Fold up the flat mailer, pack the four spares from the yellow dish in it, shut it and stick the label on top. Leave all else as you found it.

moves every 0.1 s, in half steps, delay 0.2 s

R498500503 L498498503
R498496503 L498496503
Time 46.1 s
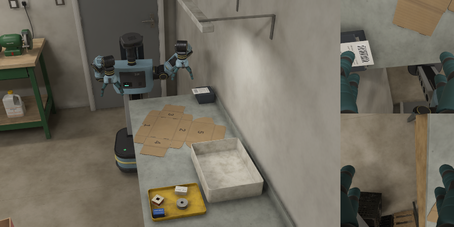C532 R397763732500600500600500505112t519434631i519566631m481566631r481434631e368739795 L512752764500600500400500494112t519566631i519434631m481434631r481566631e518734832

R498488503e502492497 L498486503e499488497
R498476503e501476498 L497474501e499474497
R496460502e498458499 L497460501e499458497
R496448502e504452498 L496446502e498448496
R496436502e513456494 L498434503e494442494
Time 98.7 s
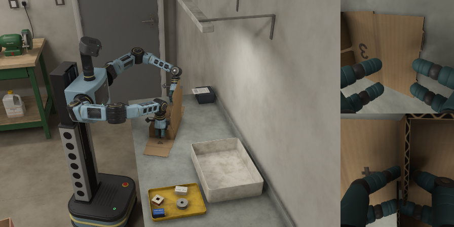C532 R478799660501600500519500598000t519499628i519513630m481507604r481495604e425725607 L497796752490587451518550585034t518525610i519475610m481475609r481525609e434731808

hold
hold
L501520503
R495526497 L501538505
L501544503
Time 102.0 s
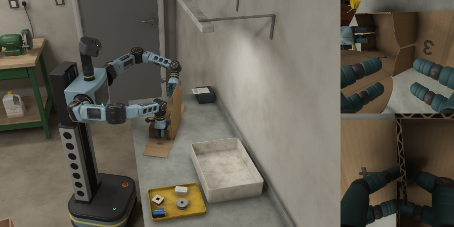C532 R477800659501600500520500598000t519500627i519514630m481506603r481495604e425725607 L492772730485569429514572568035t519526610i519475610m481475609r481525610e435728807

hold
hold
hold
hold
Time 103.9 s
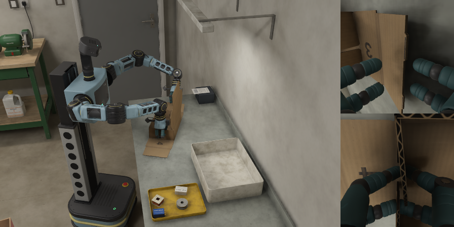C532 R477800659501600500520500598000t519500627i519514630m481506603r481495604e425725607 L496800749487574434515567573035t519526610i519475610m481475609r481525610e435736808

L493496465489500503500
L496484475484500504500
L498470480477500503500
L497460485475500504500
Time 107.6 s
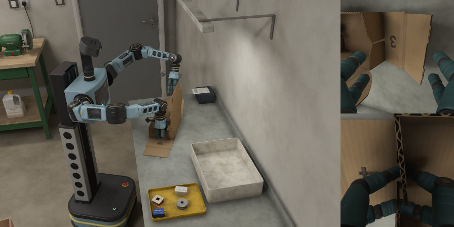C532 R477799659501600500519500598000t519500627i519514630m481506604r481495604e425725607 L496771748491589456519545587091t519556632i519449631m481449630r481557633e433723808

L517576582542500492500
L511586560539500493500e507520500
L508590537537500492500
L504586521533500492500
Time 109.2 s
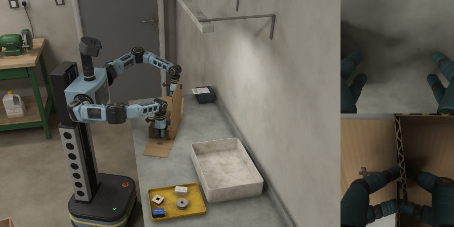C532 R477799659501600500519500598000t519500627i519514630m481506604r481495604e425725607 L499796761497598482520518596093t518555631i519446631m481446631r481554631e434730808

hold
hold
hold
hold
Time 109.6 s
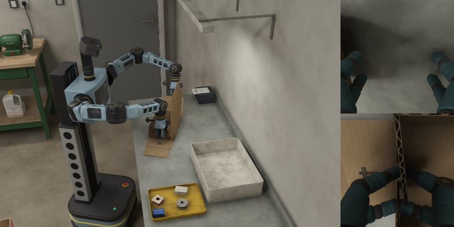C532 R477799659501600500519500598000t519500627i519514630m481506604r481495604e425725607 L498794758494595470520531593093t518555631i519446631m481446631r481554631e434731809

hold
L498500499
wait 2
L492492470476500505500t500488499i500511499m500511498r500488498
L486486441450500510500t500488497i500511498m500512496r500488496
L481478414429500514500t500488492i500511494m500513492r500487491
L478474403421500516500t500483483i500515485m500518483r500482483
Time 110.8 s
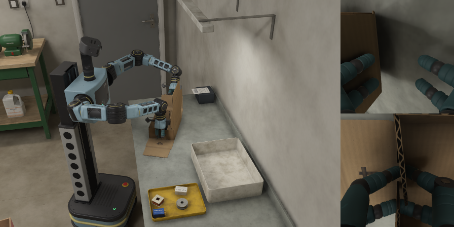C532 R477799659501600500519500598000t519500627i519514630m481506604r481495604e425725607 L494790740485569429514573567043t519529614i519469617m481471615r481529615e433737810

L463486418461500507500t500486491i500520489m500521487r500479487
L463490425472500504500t500483488i500524484m500524482r500475482e508506495
L466492436t500504500i500493499m500493500r500507500e505502496
L469492447t500511505i500480508m500483508r500517508
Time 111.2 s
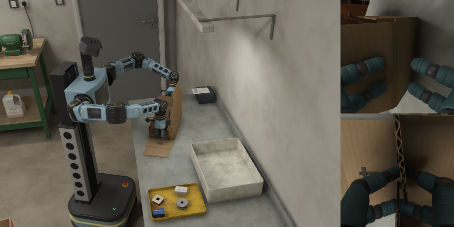C532 R477799659501600500519500598000t519500627i519514630m481506604r481495604e425725607 L489786727483547414510588546022t518520609i519482610m481482609r481518609e433740810

L478494459502500501500t500511504i500474510
L487496471507500500500i500479506m500487505
L492502474510500499500i500485504m500491503
L495506476513500498500m500493502
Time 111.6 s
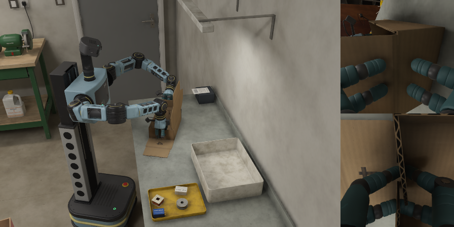C532 R477799659501600500519500598000t519500627i519514630m481506604r481494604e425725607 L484785717482541411509591541032t519525610i519477609m481478609r481523610e434740809

L496514479516500496500i500488502m500498501
L496520484522500494500m500499500
L496526486535500493500m500501499
L496528486547500491500i500491499
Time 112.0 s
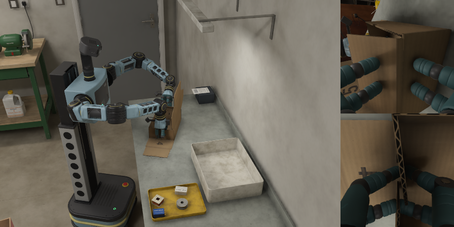C532 R477799659501600500519500598000t519500627i519514630m481506604r481494604e425725607 L483785714482547413509588546038t519526611i519472612m481472612r481526611e435739808

L495530485564500486500i500492499
L496530484576500485500t500501501
L496532486585500483500i500493499e551418426
L498532487587500482500i500493498e555410403
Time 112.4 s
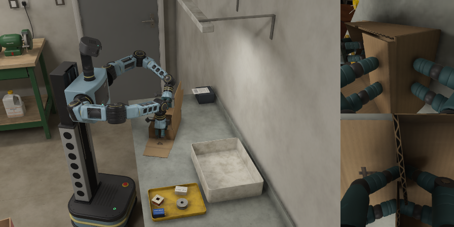C532 R477799659501600500519500598000t519500627i519514630m481506604r481495604e425725607 L482789713485566427514575565039t519526610i519471613m481474610r481526611e438735805

L500532493587500482500i500494498r500501501
L501530494583500482500i500494498m500499501r500501501
L502520497559500486500
Li500493498m500499501
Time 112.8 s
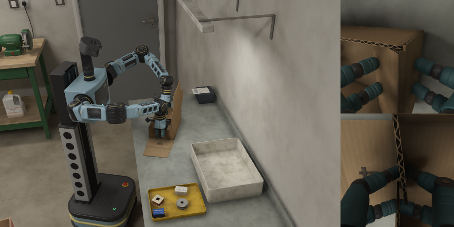C532 R477799659501600500519500598000t519500627i519514630m481506604r481495604e425725607 L482795712493594466519535592039t519527611i519472612m481474610r481526611e446721792

L503506499
hold
L503504499503500499500i500492500
Lt500499499
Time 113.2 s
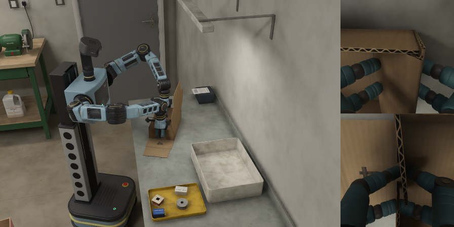C532 R477799659501600500519500598000t519500627i519514630m481506604r481495604e425725607 L482797713499600490521510597037t519527612i519474610m481473611r481527612e450715781

L501502498r500499499
hold
L502506501503500499500t500493497i500508496m500510496r500489496
L503512506508500498500t500486492i500519488m500520488r500480488
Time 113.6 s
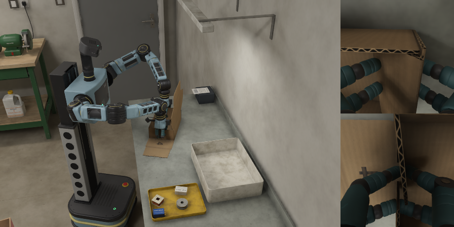C532 R477799659501600500519500598000t519500627i519514630m481506604r481495604e425725607 L482797713499600491521509597037t519527611i519474610m481473611r481527611e450714780

L505516512514500496500t500482488i500525481m500525481r500474481
L504518509518500497500t500486491i500518487m500518487r500478485
L503514506519500495500t500487491i500516491m500515490r500480485
L504514505519500495500r500483488
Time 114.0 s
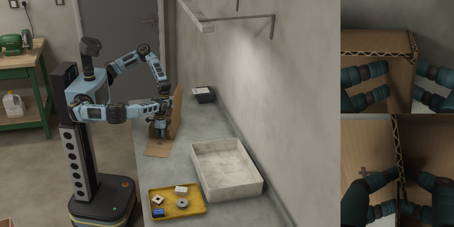C532 R477799659501600500519500598000t519500627i519514630m481506604r481494604e425725607 L482799715500600496521504598014t519517607i519487603m481487604r481517606e450714779

L504514505518500497500
L503514506518500497500m500511491r500485489
L503514506519500495500t500492493i500512492m500511492r500486490
L504514509519500495500
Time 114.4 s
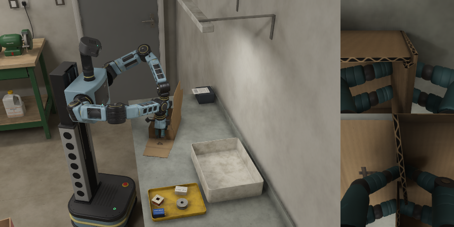C532 R477799659501600500519500598000t519500627i519514630m481506604r481495604e425725607 L483800716501600505520495598008t519514606i519490603m481490604r481514604e451713775

L505514508516502496500
L503512506i500511494r500487492
L502512504500502500500t500493493
L502512501485500503500m500509494
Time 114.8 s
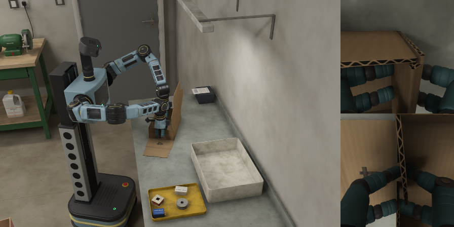C532 R477799659501600500519500598000t519500627i519514630m481506604r481495604e425725607 L483800717504599515520484597005t519512606i519491603m481491603r481512604e452712770

L503512499479500504500
Lt500493492
Lm500509493r500488492
Li500511493
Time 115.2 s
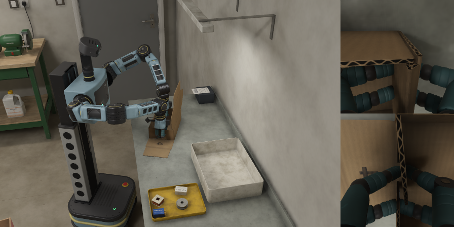C532 R477799659501600500519500598000t519500627i519514630m481506604r481495604e425725607 L483800717503600510520490598005t519512606i519491603m481491604r481512604e452713774

Lr500489493
hold
Rt500500499i500492497m500486490r500515489 Lt500494493i500509494m500508494r500490495
Rt500500499i500497499m500495497r500505497 L501514498497502501500t500497495i500505497m500504497r500494498
Rt500500501i500501500m500502500r500498500 L502516497495502501500t500499497i500502500m500501500r500498501
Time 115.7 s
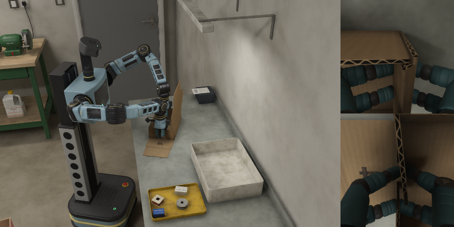C532 R477799659501600500519500598000t519499628i519514630m481506604r481495604e425725607 L483800716502600507520493598005t519512606i519491603m481491604r481512604e451713775

Rt500499501i500504501m500504500r500496500 L501520498t500500498i500500501m500498501r500500502
R497504501t500497503i500505503m500505501r500495501 L501524498t500502500r500499501
R498444499t500462508i500534505m500527514r500472513 L500526500i500498502m500497501r500499500
R497384494t500440503i500552501m500543527r500456526 L500524500t500501500i500498502m500498501r500499499
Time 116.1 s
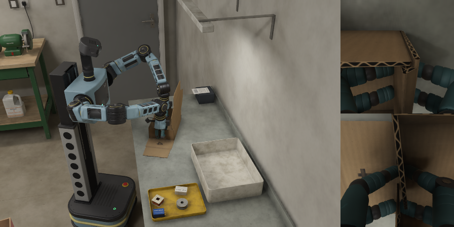C532 R477800659500600500519500598001t519497629i519515630m481509604r481491604e425725607 L483802716502600504520496598008t519514606i519490603m481490604r481514605e451714776

R491350464497500501500t500453500i500544498m500535524r500460524 L497524501t500501500i500498502m500498501r500500499
R482358424t500479495i500520496m500521512r500476512 L497524501m500498501
R475400374494500503500t500498497i500501498m500511504r500490504 L499528502t500501500i500499501r500500501e510528503
R469440336494502503500t500504498i500493499m500506501 L499528502t500498500i500502501m500501501r500497501e509532508
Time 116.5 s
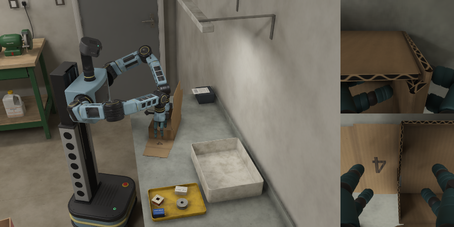C532 R476780654500600499519501598103t519443633i519562632m481548630r481449630e420717603 L483804716502600504520496598012t519516607i519488606m481487605r481516605e452715775

R464468314491502504500t500503499r500498500 Le506524510
R460480307492502502500 L501510503
R460498304 L501500503
R463512315 L501488503
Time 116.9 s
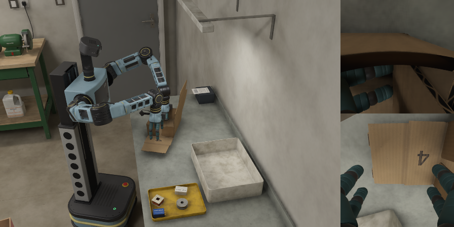C532 R471772630499600497520504598093t519446632i519555632m481554631r481446631e410715592 L483806716501600504521495598011t519516607i519489606m481488606r481516607e453718776

R472516367t500499500 L501484503
R482510429 L499486502
R491504476499500502500
hold
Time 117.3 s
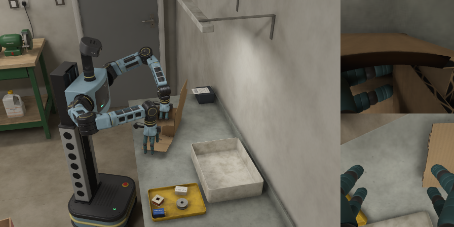C532 R466773601498600496520505598093t519446632i519554631m481554631r481445631e394721580 L483804716501600505521495598011t519516607i519489607m481488607r481515607e452718777

Li500501499
hold
R497500501
Lt500499500
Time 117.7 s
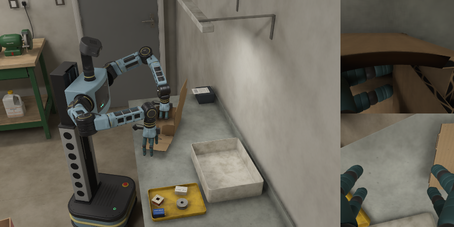C532 R465773601498600495520505598093t519445632i519554631m481554631r481445631e393721580 L483804716501600504521495598011t519516607i519489607m481488607r481515607e452717777

R495498504 L498498503
hold
R496498502
hold
hold
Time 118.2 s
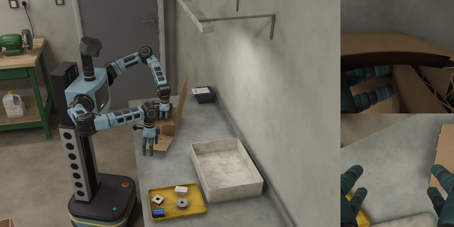C532 R465773601498600495520505598093t519445632i519554631m481554631r481445631e393721580 L483804716501600505521495598011t519516608i519489606m481488607r481515607e452717777

Lt500495497i500506496m500506496r500492495
Lt500490493i500513490m500513490r500485488
Lt500488490i500517485m500516485r500482483
Lt500491492i500514487m500513488r500485486
Lm500512490
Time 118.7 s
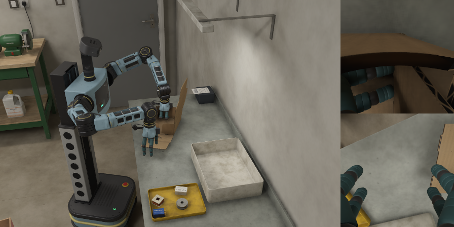C532 R465773601498600495520505598093t519445632i519554631m481554631r481445631e393721580 L483804716501600505521495598005t519512606i519491605m481491605r481512606e452717777

hold
hold
L499498502493500500500
L499498502485500503500t500492493
L498498503479500504500
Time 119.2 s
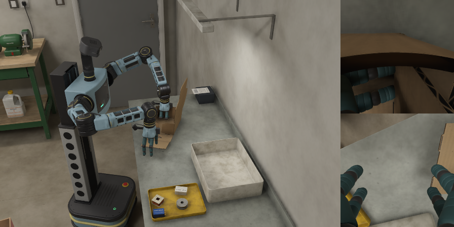C532 R465773601498600495520505598093t519445632i519554631m481554631r481445631e393721580 L483804716501600504521496598003t519512606i519492605m481492604r481511606e452718777

L500498504474500505500
R496504502 L499498506476500505500
R494510503 L500498504477500503500
R495518509506500497500
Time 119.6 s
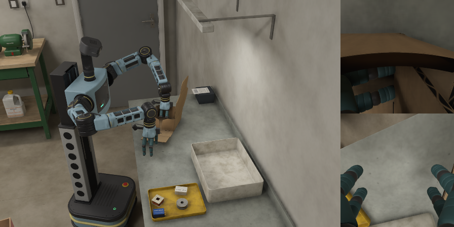C532 R465773601498600495520505598093t519445632i519554631m481554631r481445631e393721580 L483804716499600493521507598003t519512606i519492605m481492604r481511606e451719782

R499520518516500496500e495504497
R506520534526500495500e499510497 L497498501497500501500
R508516549535500493500e498512496
R511512560543500490500 L497500501500500500500
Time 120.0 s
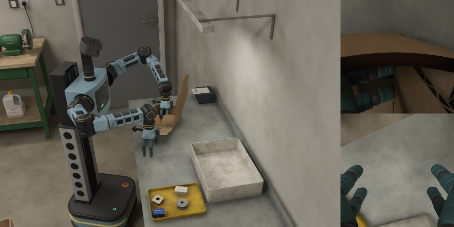C532 R465776603499600500520500598093t519445632i519554631m481554631r481445631e392722579 L483804716498599485520515597003t519512606i519492605m481492604r481511606e449721787

R511508564548500489500 L497500501505500499500
R511510567554500488500 L498500499516500496500
R510518569558500488500 L499498497527500493500
R511532567558500488500 L499498495536500491500
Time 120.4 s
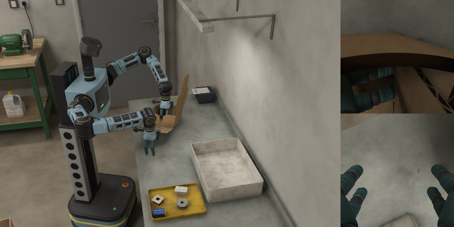C532 R467778613504597524519475595093t519445632i519555631m481554631r481445631e391725578 L483804716498599487520513597003t519512606i519492605m481492604r481511606e449722787

R511542564558500488500 L497498494540500491500e519468421
R510542557551500488500 L498500496539500493500
R507540548543502490500m500501499 L497500498535500493500
R505530538532502493500 L497498501525500494500
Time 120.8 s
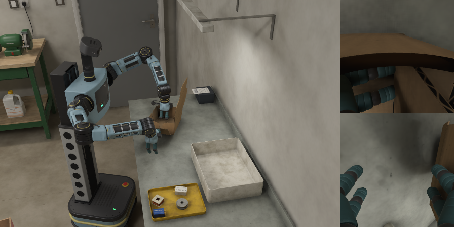C532 R470784625510583555516444581093t519445632i519555631m481554631r481445631e390731576 L483804716502600506520494598003t519512606i519492605m481492604r481511606e452718778

R503522530524500495500m500502499 L497500501516500496500
R503510518514500496500i500501499 Lr500485485
Rm500503500
R498500503
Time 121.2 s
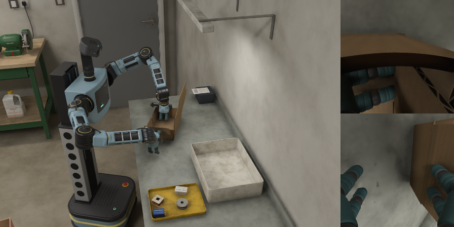C532 R471789631513571569515430569092t519445632i519553632m481553631r481445631e390736576 L483804716504598520520480596003t519512606i519492605m481492604r481511606e454715769

hold
hold
hold
Rm500504499
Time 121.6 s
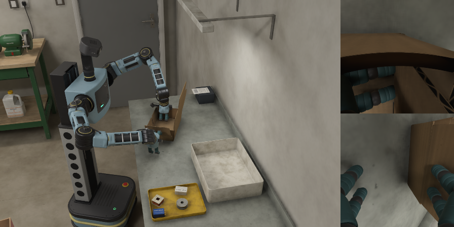C532 R471789632514570570514428568093t519445632i519554631m481554631r481445631e390737576 L483804716504598520520479596003t519512606i519492605m481492604r481511606e454715768

hold
R500498504
R499498506
hold
R498498503
hold
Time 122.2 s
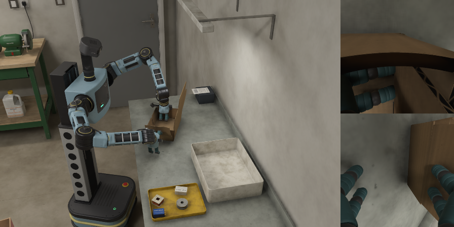C532 R471789632514570570514428568093t519445632i519554631m481555631r481445631e390737576 L483804716504598520520479596003t519512606i519492605m481492604r481511606e454715768

Rm500503500
hold
R498498511505500499500t500511500i500488498m500489498r500512498
R499498525515500497500t500511499i500487495m500489498r500513496
R503496539524502495500t500510496i500486490m500488494r500513491
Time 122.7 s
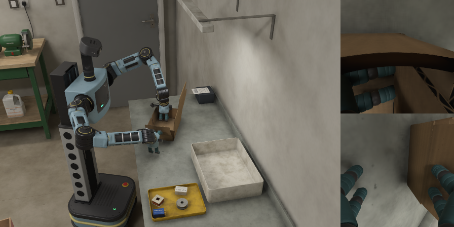C532 R471789632514569571514428568088t519448632i519552631m481553631r481448631e390737576 L483804716504598520520479596003t519512606i519492605m481492604r481511606e454715768

R504494549527502493500t500512485i500482483m500482482r500518483
R505492554529502494500t500515482i500485485m500485483r500515484
R499490557529500494500t500513485m500489486r500511488
R496490558527500493500t500505494m500497494r500504495
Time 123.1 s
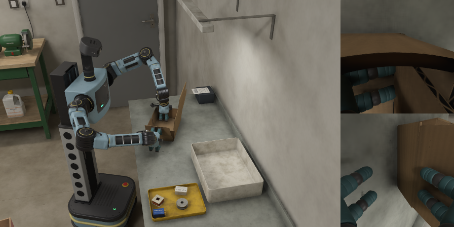C532 R472788638516560579513420558054t519463622i519533619m481534621r481466619e390739576 L483804716504598521520479596003t519512606i519492605m481492604r481511606e454715768

R492490558525500494500t500502498i500501500m500500499r500499500 L498498503
R491492559519500495500t500504498i500494498m500495498r500506498 Lt500492494m500511491r500485484
R491494559515500497500t500509496i500488494m500489495r500512494
R491494559511500497500t500510494i500484491m500485492r500516491
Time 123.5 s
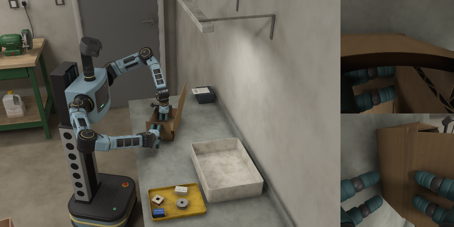C532 R472786648518546587510411545039t519472612i519527612m481527612r481472612e391743576 L483804716505598521520479596003t519512606i519492605m481492604r481511606e454715768

R490494552t500497501i500504501m500505502r500496501
R491494543501500498500m500511505
R495494532496500500500m500515506
R498496527490500501500m500512504e519480507
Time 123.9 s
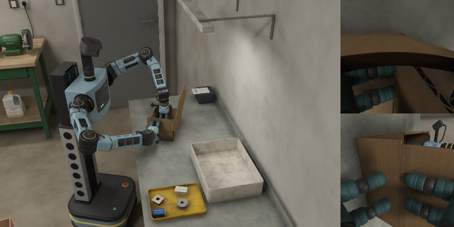C532 R470785658519541589509409540029t519476610i519521609m481521609r481478609e392744577 L483804716505598521520479596003t519512606i519492605m481492604r481511606e454715768

R501500526487500502500i500505502m500511504e524482510 L498498499
R502508524485498503500m500510504e524482510
R502516520481498505500i500505502e530480513
R500522516473498507500m500509503e531472514
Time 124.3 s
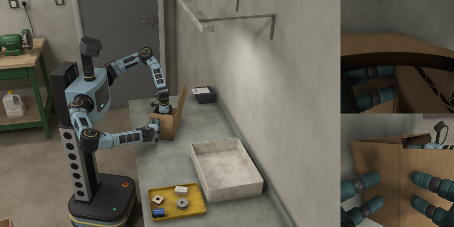C532 R470785661519546587510411545036t519473611i519525610m481526610r481474611e395742578 L483804717504598520520480596003t519512606i519492605m481492604r481511606e454715769

R501524514459500511500
R499526513444500513500i500501500
R502528513431500515500i500500499m500506501
R502528513421500516500m500505500
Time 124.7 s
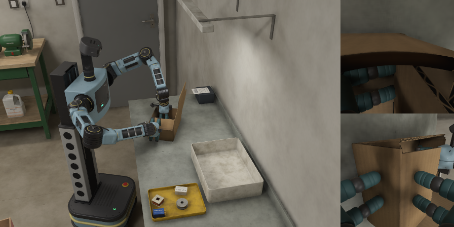C532 R471789663515563576514422561038t519473611i519527611m481529613r481474611e400735581 L483804716505598521520479596003t519512606i519492605m481492604r481511606e454715768

R501536510413500518500i500501501
R501548505407500520500m500504499
R501558503407500520500i500506507
R501560498423502517500i500507508
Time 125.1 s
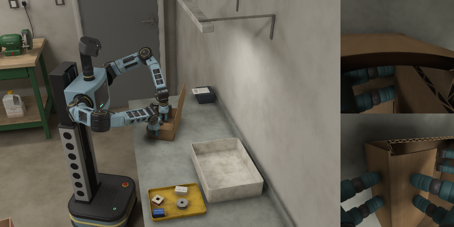C532 R471790664508590543519457588032t519473611i519522605m481525609r481473611e412719593 L483804717505598521519479596003t519512606i519492605m481492605r481511606e454715768

R500554496449502512500t500501499i500509509
R501512498m500507502
Rm500506501
R494498499496500500500t500501499i500498499m500499499r500503499
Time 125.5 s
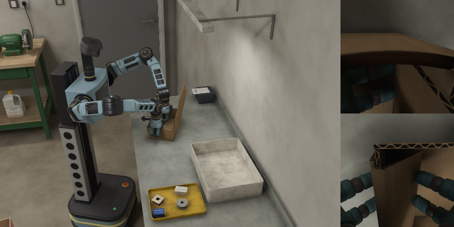C532 R472798664501599510521490597040t519473611i519529613m481528612r481473611e421713607 L484804716505598520520479596003t519512606i519492605m481492605r481511606e454715768

Rt500503499i500493497m500494498r500506498
Rt500506498i500489495m500490496r500509496
Rm500491496r500509496
Rt500503499i500497499m500496498r500506497
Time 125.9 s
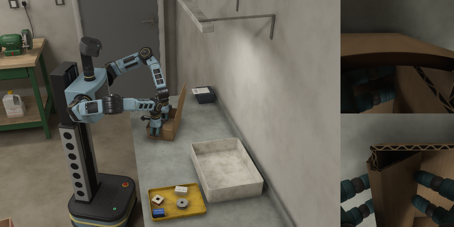C532 R471798663501600509521491597034t519475610i519525612m481524611r481475611e421712608 L483804716505598521520479596003t519512606i519492605m481492605r481511606e454715768

Rt500501499i500502501m500501500r500503498
Ri500504502m500502501r500502499
R500500500498500499500t500503499i500499500m500499500r500506497
R499506495493500500500t500509495i500489495m500490495r500515492
